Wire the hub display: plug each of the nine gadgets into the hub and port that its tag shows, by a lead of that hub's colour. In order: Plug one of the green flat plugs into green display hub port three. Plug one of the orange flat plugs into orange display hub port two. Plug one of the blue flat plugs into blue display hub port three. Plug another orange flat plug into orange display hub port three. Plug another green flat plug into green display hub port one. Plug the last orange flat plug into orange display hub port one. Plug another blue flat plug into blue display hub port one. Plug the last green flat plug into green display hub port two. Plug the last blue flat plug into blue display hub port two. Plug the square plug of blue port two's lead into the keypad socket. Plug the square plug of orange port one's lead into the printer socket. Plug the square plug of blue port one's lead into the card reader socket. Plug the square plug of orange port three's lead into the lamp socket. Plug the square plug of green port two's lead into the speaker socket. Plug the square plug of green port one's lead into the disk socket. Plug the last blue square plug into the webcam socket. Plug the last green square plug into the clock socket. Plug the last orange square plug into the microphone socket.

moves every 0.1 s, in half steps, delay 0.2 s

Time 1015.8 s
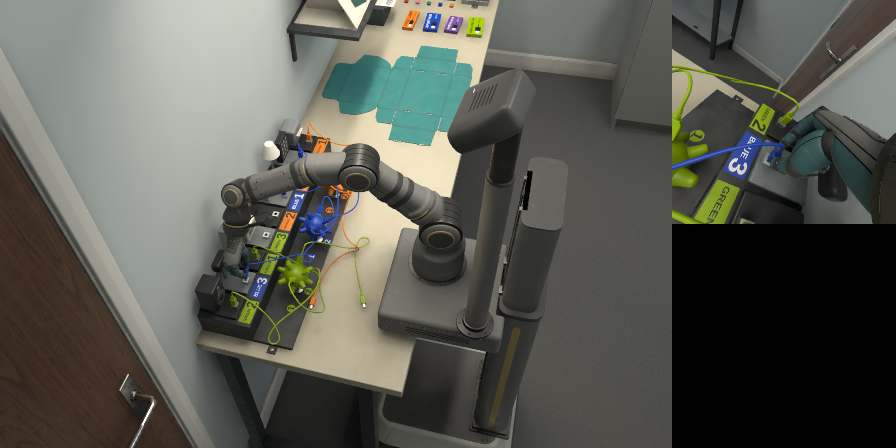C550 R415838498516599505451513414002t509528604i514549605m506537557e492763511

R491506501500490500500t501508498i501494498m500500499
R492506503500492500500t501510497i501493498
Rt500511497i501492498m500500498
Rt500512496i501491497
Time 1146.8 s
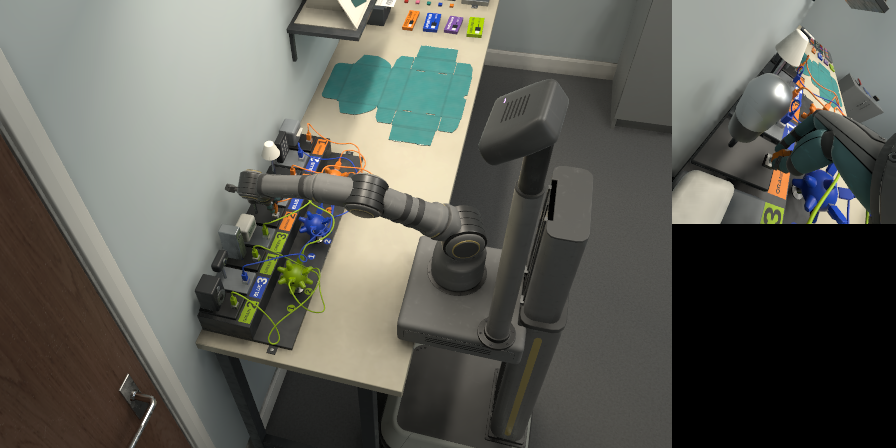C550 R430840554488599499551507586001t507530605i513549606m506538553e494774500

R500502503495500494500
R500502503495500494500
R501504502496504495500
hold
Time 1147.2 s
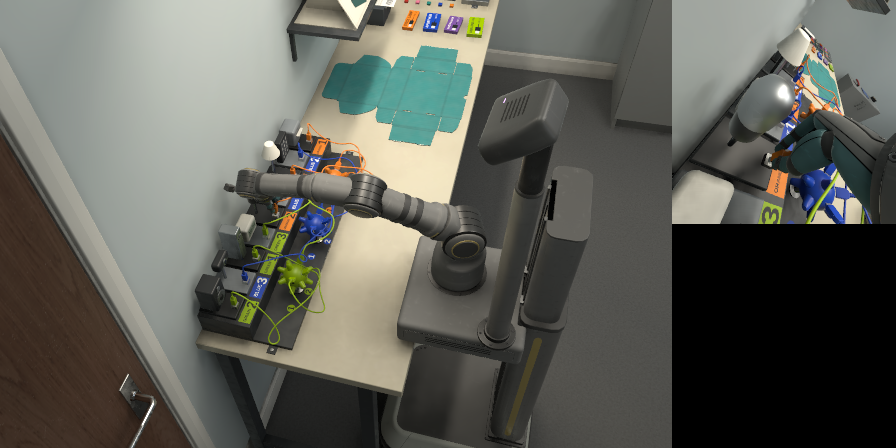C550 R430840554491600497551507586001t507530605i513549606m505538553e494775501

R500506500499500498500
R499506498500492500500
R498506501500496500500
R498508501501502502500
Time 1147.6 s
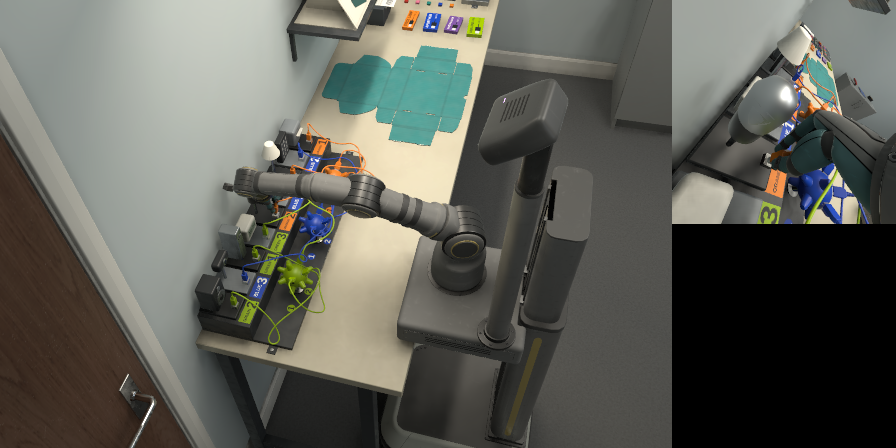C550 R431840554494600496552507585001t508529605i513548606m505538553e493776502

R498508501
R497508500501500502500
hold
hold
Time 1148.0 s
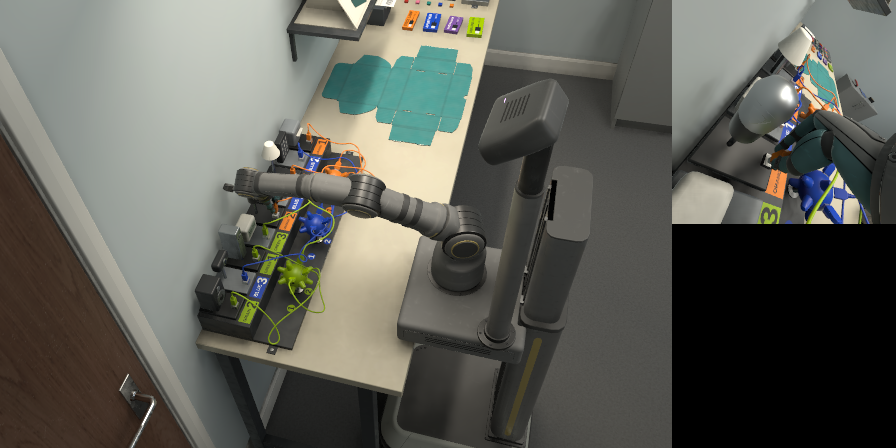C550 R431840554493600496552507585001t508529605i513548606m505538553e493776501

hold
hold
Rt506517495i503484494
R498510501500502500500t506518494i503483493
R500510500500504500500m500500499
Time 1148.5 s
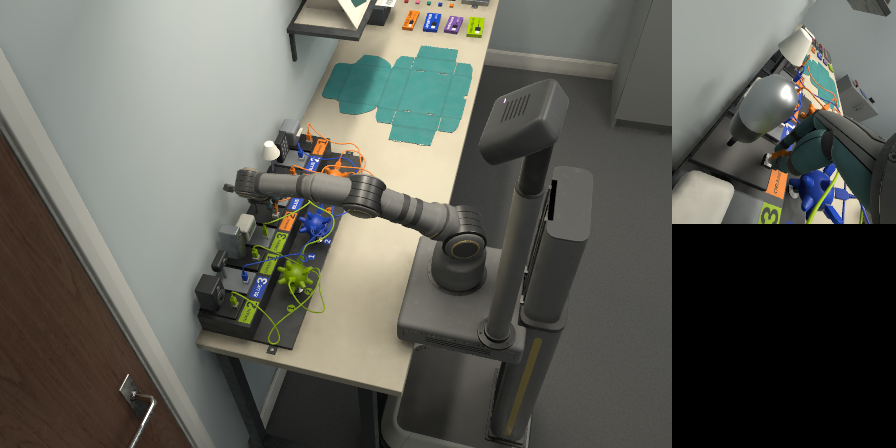C550 R430840554493600497551506586001t508529605i513548606m505538553e493776501

R497512500500506500500
R497512500500506503500
R498512501500506503500
R500512500
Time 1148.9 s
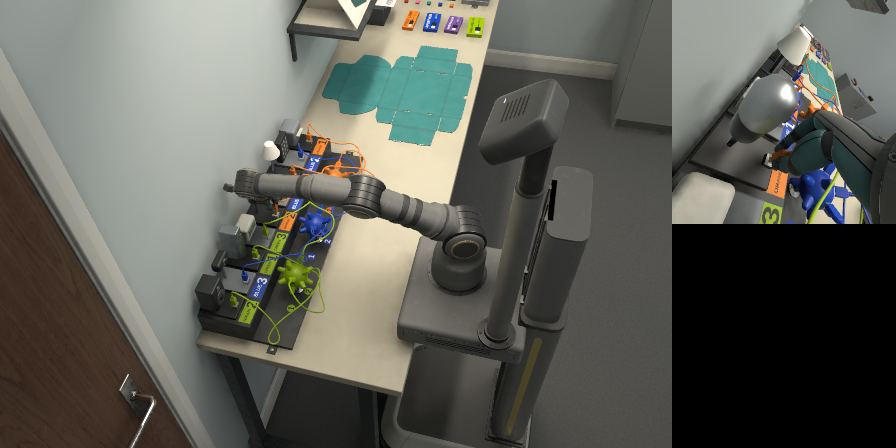C550 R430840554492600497553506585001t507529605i513548606m505538552e493776501

R500514500500500500500
R499514498500500500500
R498514501
R498514501500502500500
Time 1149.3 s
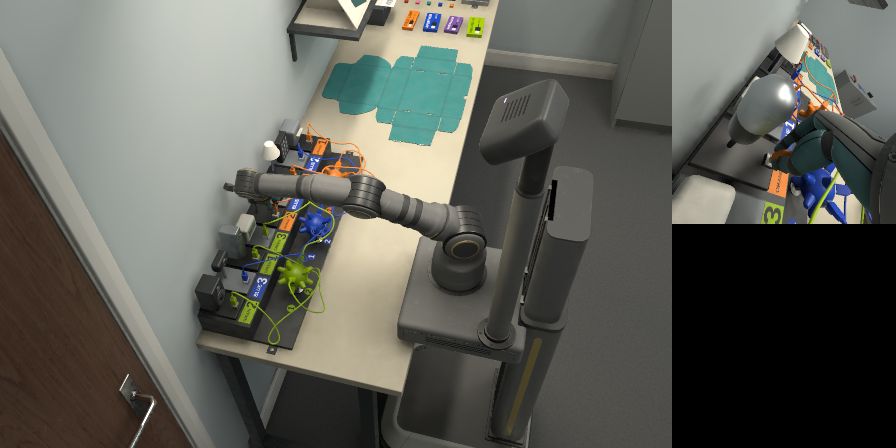C550 R431840554491600498554507584001t507529605i514547606m505538552e493776501

hold
hold
hold
R497508500
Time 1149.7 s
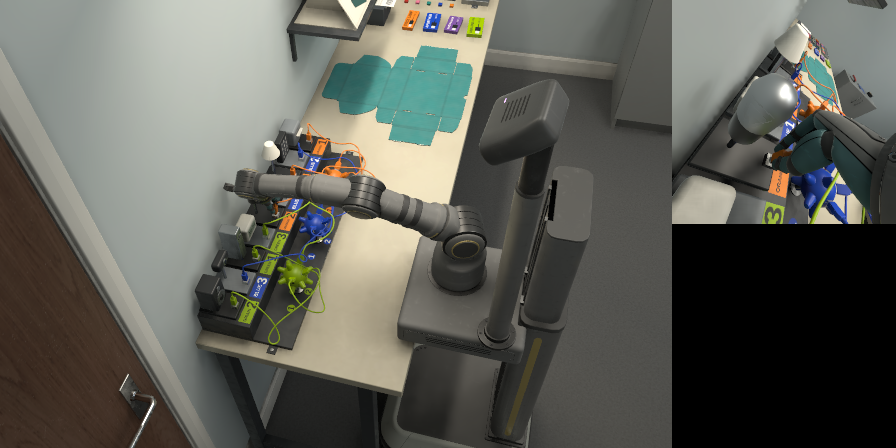C550 R431841554491600498555507583001t507529605i514547606m505538552e493776501

R497504500t507517495i502485494
R497498500500498500500
R498496501501496502500
R500492500509492509500
R503490498519490519500t507516495i503486495
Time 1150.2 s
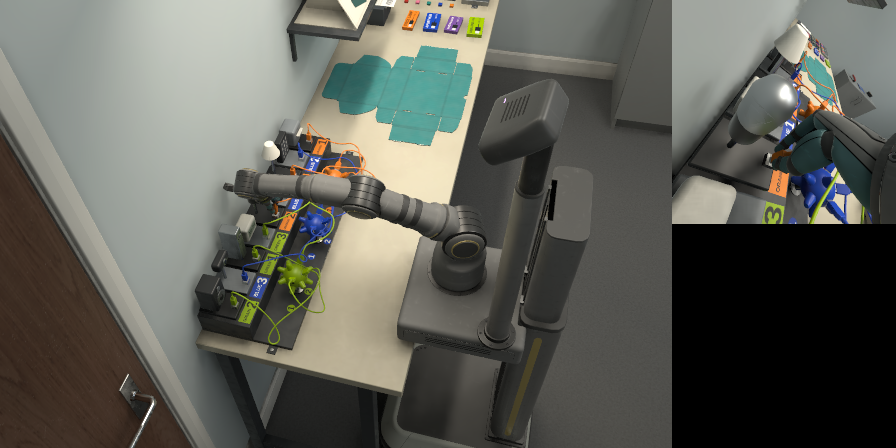C550 R430840554491600498555507583001t507529605i513548606m505538552e493776501

R504490495526490526500t507514496i502487496
R504490495530490528500t507515496
R503496498528492524500i502485495
R503500498521494519500t505512497i502488496
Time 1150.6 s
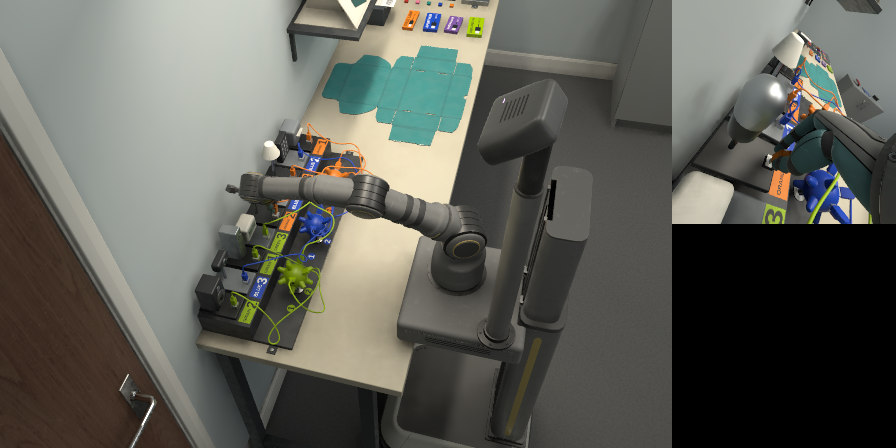C550 R430839553484599505551504586001t507529605i514548606m505538552e496771497

R503500498514496512500t505510498i502491497m500500501
R502500499507498507500i501491497m500500502
Rm500499503
hold
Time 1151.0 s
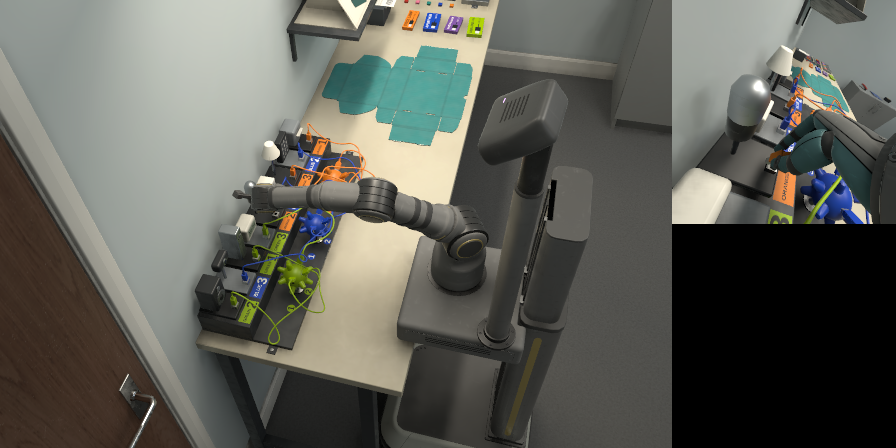C550 R430839553473595516547499588002t509529605i514548607m505538552e499768490

hold
R504498499504504492500
R509498499508510487500
R508498497508510484500
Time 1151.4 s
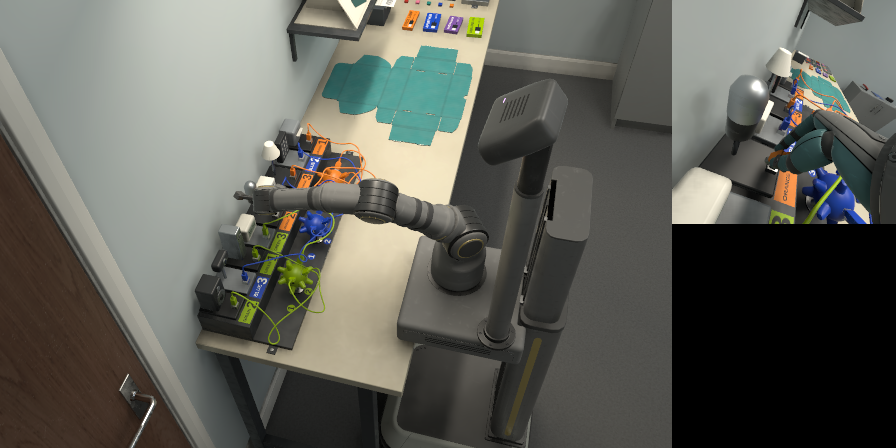C550 R430839553471594518547498588002t510529606i513549607m505537555e500767489

R508500497508508487500
R504502499
R504506499
R501506502
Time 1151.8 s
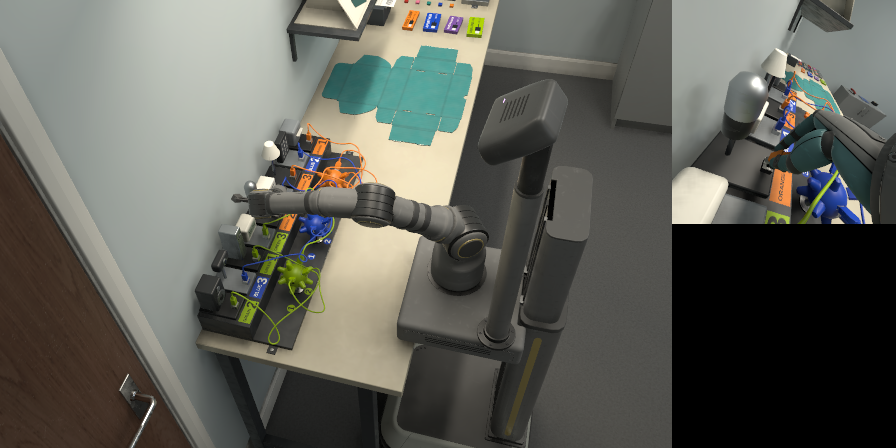C550 R432838553479595522550491586002t510529606i513549607m505537555e498770489

R501506502
hold
Rt503511497i501489497
Rt503513496i502488496
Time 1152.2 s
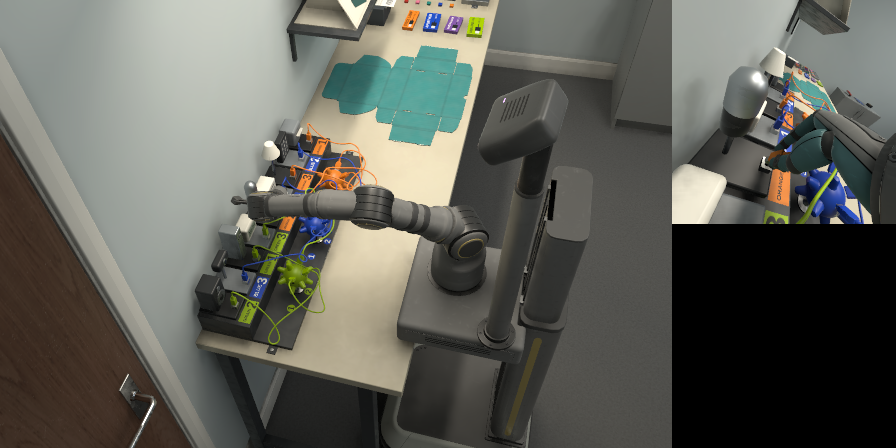C550 R432839553480595524551489585002t510529606i513549607m505537555e497771488

Rt503514496i502487496m500501499
Rt504515495i503485495
Rt504516495i503484495m500501498
Ri502484494
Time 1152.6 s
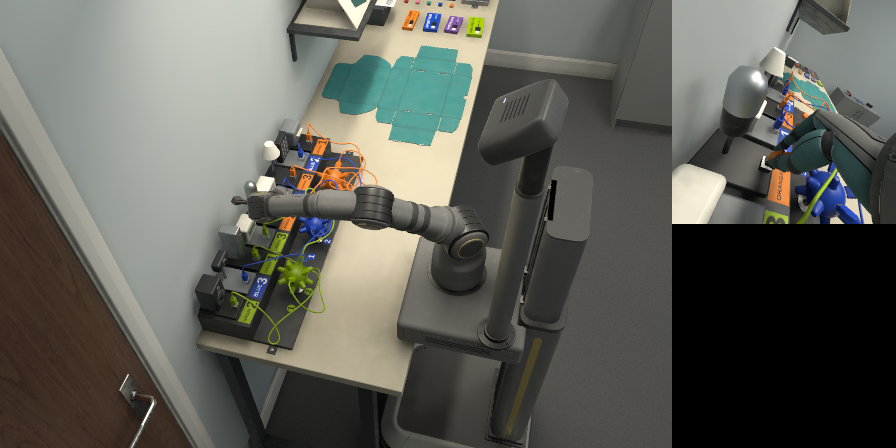C550 R432839553480595524551489585001t510529605i513549607m505537555e497771488

Rt504516495
Rt504517495
hold
hold
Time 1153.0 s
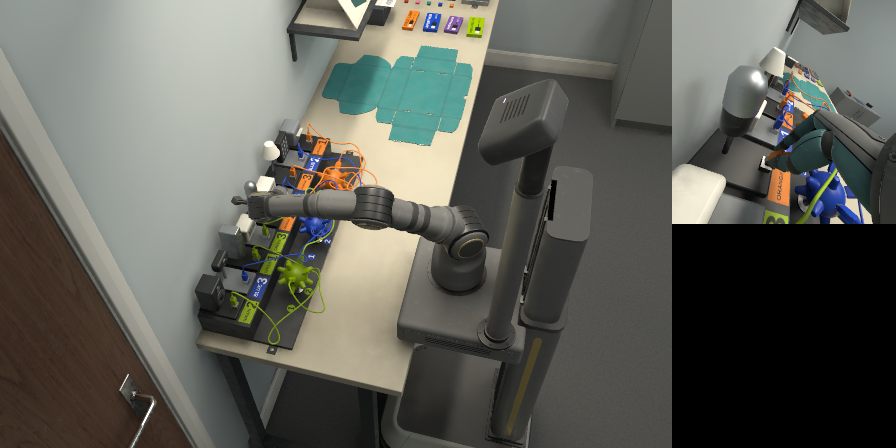C550 R432839553480595524551489585002t510529605i513548607m505538553e497771488

R500502500
R502502499499500498500
R500500497494496495500
R499500498487494489500
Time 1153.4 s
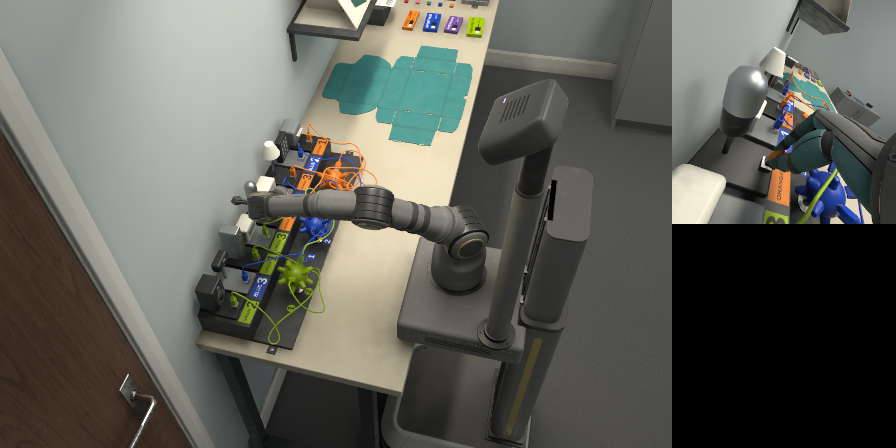C550 R432839553480595524551489585002t510529606i513548606m505538553e497771488

R497500502477492485500
R496502505471492481500t503514496i502487496
R494502509469494478500t504511497i502490497m500500501
R494502509474494477500m500499502
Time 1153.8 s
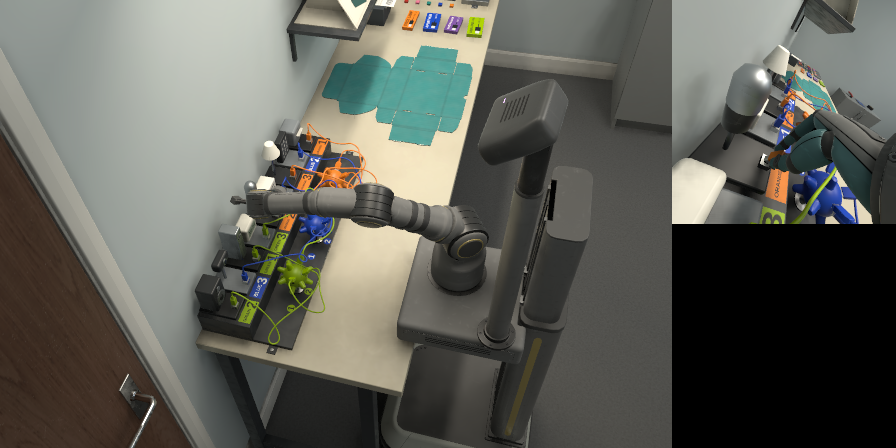C550 R432839552484597518548492587002t510529606i513548606m505538553e497770490

R493502507480494480500t504512497i502489497
R494502505487492482500t503513496i501487496
R495502504491492487500t503514496i502486495m500500499
R497504502494496492500t503515496i502485495
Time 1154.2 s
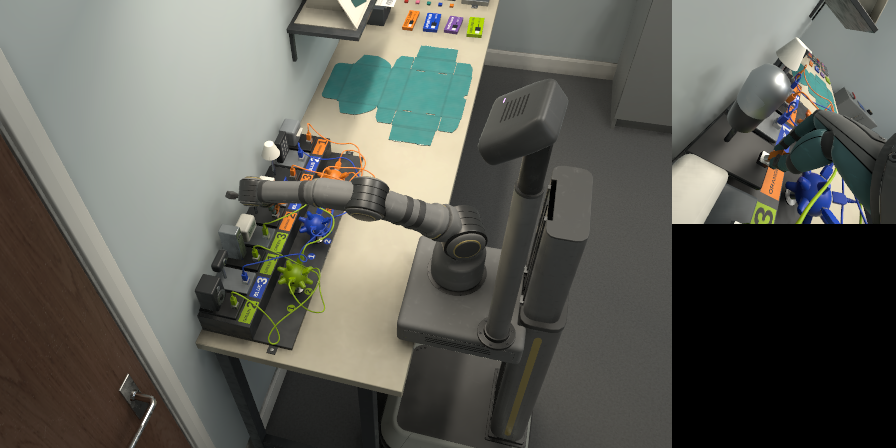C550 R432839553495600503545499589002t510529606i514549607m505537555e495773497

R497504502496506495500t504516495i503484494m500501498
R500504503498516497500t504517495
R498504501499516498500
hold
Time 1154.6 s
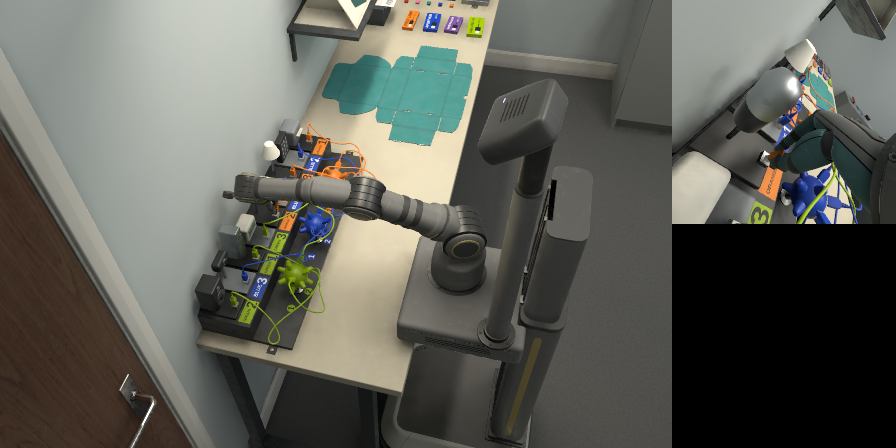C550 R431839553501600499543500590002t510529606i513548607m505537554e493776499

Ri501484494
hold
hold
hold
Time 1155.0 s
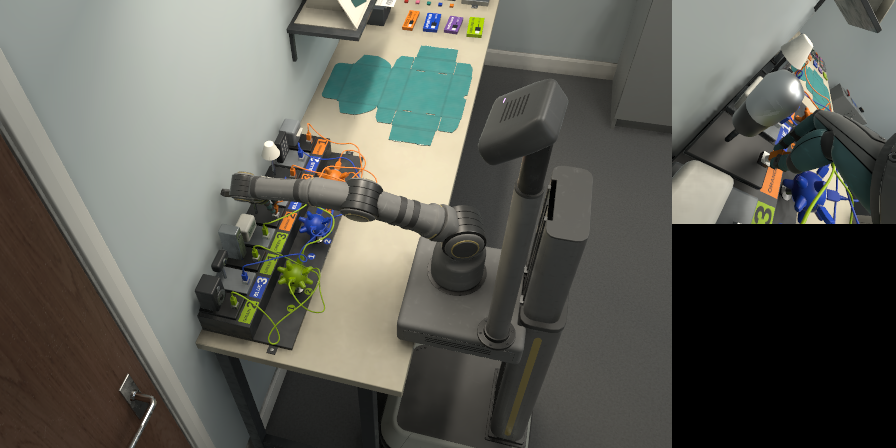C550 R431840553502600499549500587001t509529606i514548607m505538553e492779501

R501502502500498500500
R501502504498494501500
R501502504498492501500
R501502504498492501500
R501502504500498500500
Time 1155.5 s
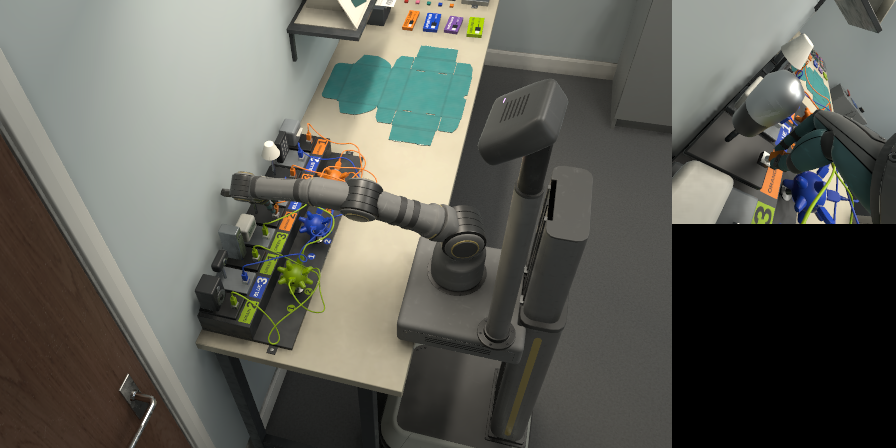C550 R431840553502600499548500588002t509529606i513548606m505538553e492778501

R501502504500504500500
R500504503502502499500
R500504500500498500500
R500504500500498500500
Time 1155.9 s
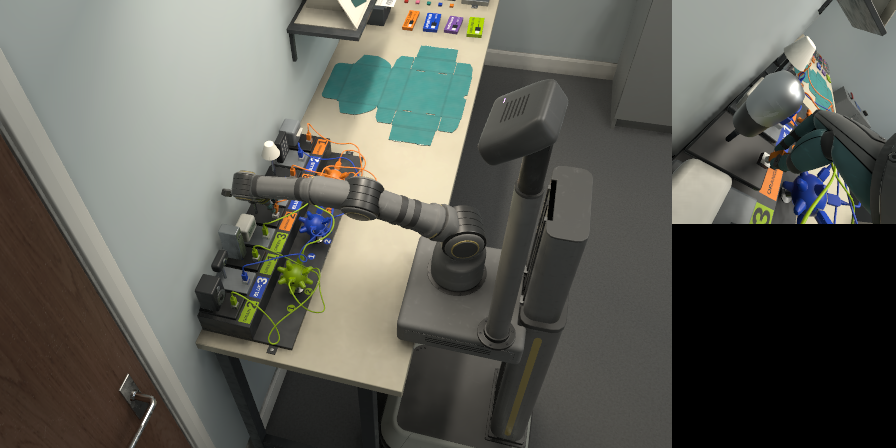C550 R431840554501600498546501589002t509529606i513548606m505538553e492778501

R501504502500502500500t506517495
hold
hold
hold
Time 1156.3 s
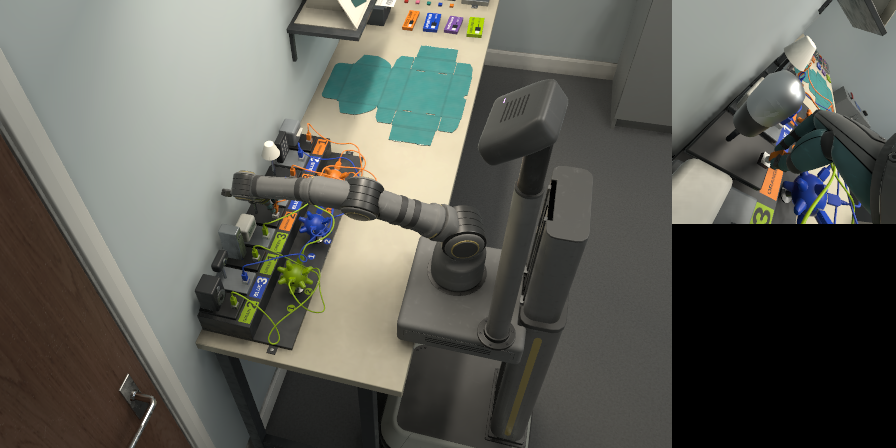C550 R431840553501600498546501589002t509529606i513548606m505538553e492778501

hold
R500504503501500502500t506519494i503483494
R498504501502502503500
R498506501505502506500
R498506501506504508500i503482493
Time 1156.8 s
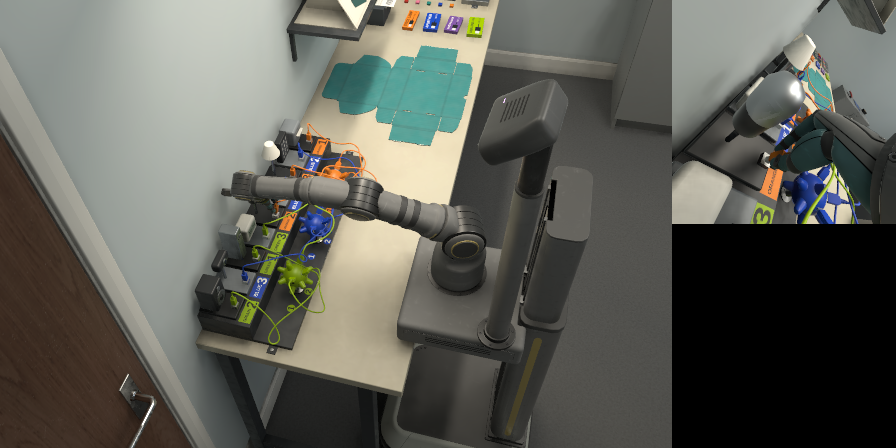C550 R431840554501600498547501588002t509529606i513548607m505538553e492778501

R500508503506506508500t505519493
R500508503506508508500
R498508501505510506500
R498510501505510506500
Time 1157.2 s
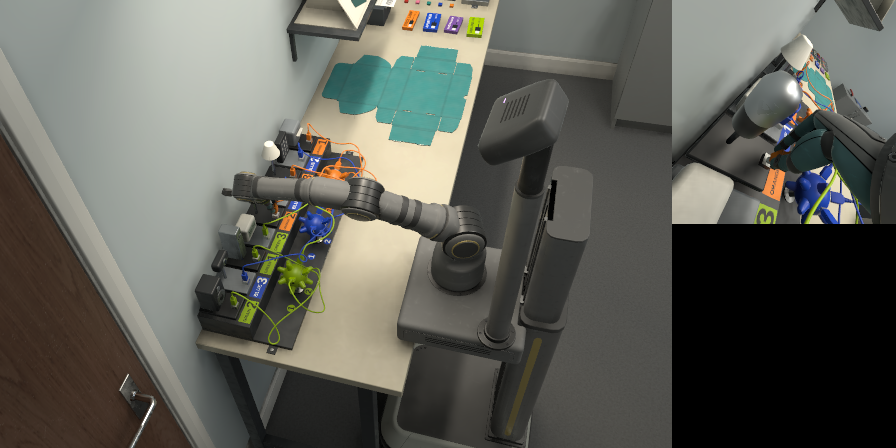C550 R431840554498600500548501588001t509529606i514548607m505538553e493777500

R498510501505510506500
R500512503505510506500
hold
R500512503
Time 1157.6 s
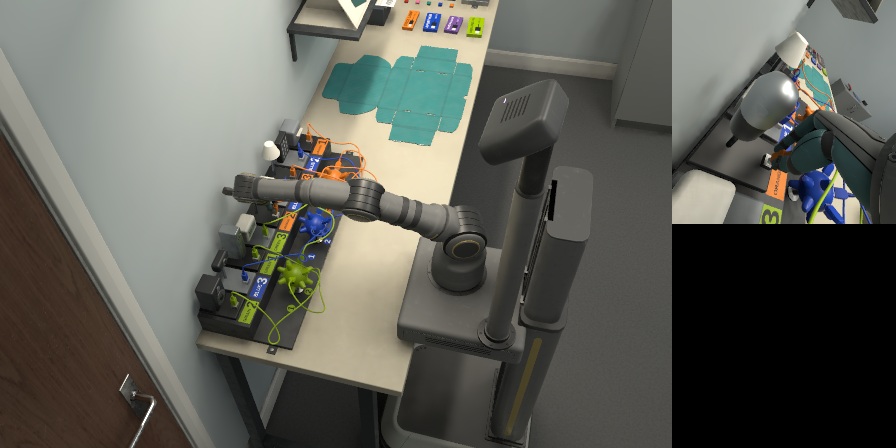C550 R431840554494600503552501585001t507529605i514548606m505538553e493777499

hold
R498512501500500500500
hold
hold
